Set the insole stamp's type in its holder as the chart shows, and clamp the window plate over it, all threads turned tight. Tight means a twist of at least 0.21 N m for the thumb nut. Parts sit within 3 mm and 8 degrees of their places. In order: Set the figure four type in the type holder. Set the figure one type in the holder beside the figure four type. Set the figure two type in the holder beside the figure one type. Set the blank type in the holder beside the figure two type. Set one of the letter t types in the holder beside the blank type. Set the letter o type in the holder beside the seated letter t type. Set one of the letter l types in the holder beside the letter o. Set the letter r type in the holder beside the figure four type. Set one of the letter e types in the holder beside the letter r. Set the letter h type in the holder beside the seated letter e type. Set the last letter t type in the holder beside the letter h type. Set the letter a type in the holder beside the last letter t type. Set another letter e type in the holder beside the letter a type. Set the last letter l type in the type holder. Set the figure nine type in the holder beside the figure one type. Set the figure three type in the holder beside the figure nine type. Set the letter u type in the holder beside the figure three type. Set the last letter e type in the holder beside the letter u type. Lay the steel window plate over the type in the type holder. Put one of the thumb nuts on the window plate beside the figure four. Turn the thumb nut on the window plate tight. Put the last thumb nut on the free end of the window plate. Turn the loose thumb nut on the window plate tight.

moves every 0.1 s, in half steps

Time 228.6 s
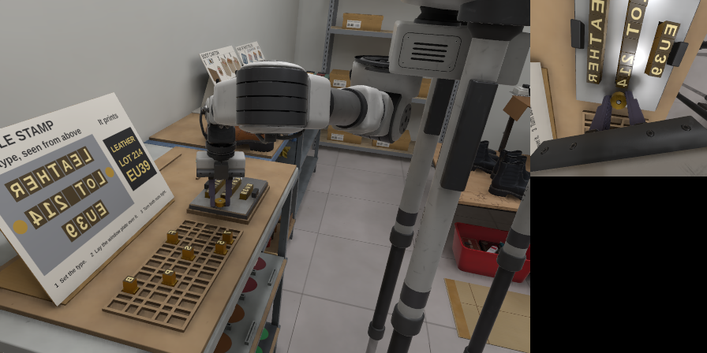C524 R480615459499600500600501509025e505529376

R499496498500556500500
R499496498500556500500
R499496498500554500500
R499496498500554500500
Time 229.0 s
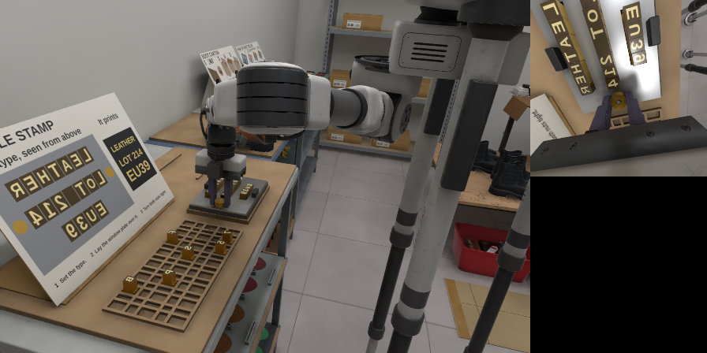C524 R480615459499600500595501468025e505529376

R499496498500556500500
R499496498500556500500
R500500500500496500500
hold
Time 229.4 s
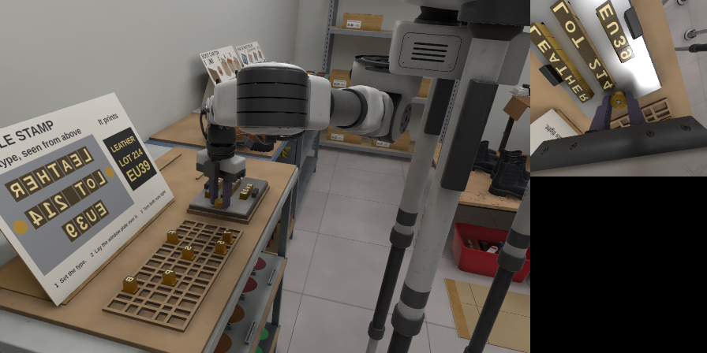C524 R480615459499600500586501450025e505529376

hold
hold
hold
R500500500500506500500
R500500500500514500500
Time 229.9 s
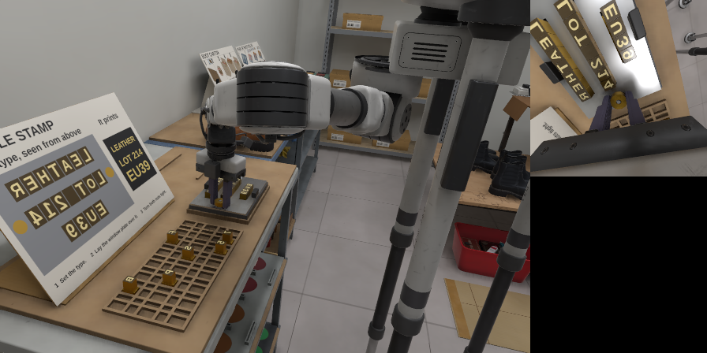C524 R480615459499600500588501452025e505529376

R500500500500514500500
hold
hold
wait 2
R500500500500504500510
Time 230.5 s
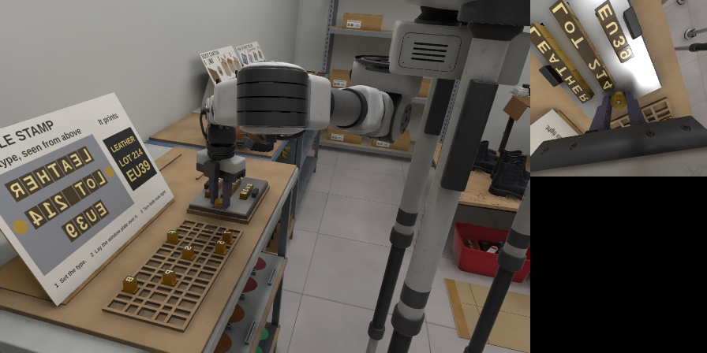C524 R480615459499600500586501449025e505529376

hold
hold
hold
R500490500
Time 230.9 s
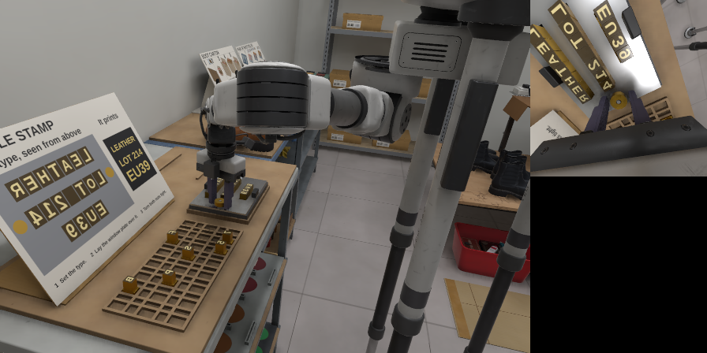C524 R480615459499600500585501448035e505529376

R500472500
R493454506500496500500
R480440518500488500500
R459448532500476500509
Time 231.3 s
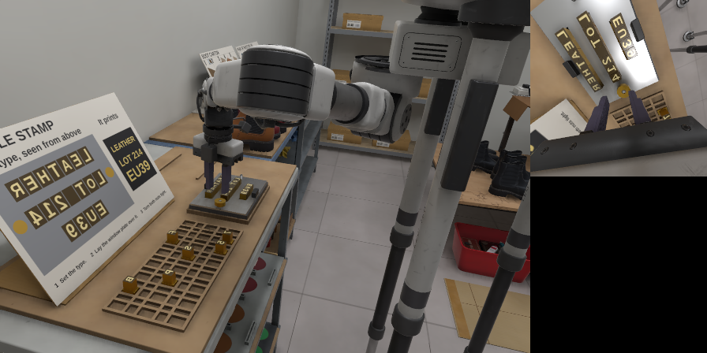C524 R477604461499600500588501453035e505524377

R439470549500462500500
R421488562500454500500
R411498571500448500500
R406504575500444500500
